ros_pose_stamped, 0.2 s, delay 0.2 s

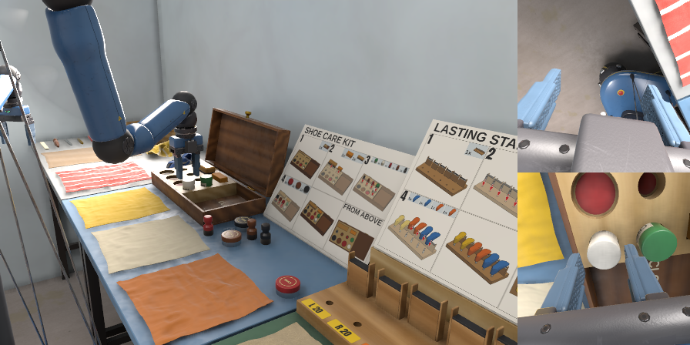R 472 -303 101, 0 0 -100, 70 -71 0, 46. L 518 339 166, 0 0 -100, 0 -100 0, 94. Base. Camera -808 -805 548, 93 20 -31, 21 -98 0
right_pose: {position: {x: 0.4722, y: -0.3028, z: 0.1009}, orientation: {x: 0.925, y: 0.380, z: 0.000, w: 0.000}}
right_gripper: {position: 0.0464}
left_pose: {position: {x: 0.5179, y: 0.3390, z: 0.1660}, orientation: {x: 1.000, y: 0.000, z: 0.000, w: 0.000}}
left_gripper: {position: 0.0940}
base: {forward: 0.0000, left: 0.0000, turn_left: 0.000}

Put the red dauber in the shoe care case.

right_pose: {position: {x: 0.4631, y: -0.3089, z: 0.1015}, orientation: {x: 0.925, y: 0.381, z: 0.000, w: 0.000}}
left_pose: {position: {x: 0.5186, y: 0.3391, z: 0.1666}, orientation: {x: 1.000, y: 0.000, z: 0.000, w: 0.000}}
base: {forward: -0.0001, left: 0.0000, turn_left: 0.000}
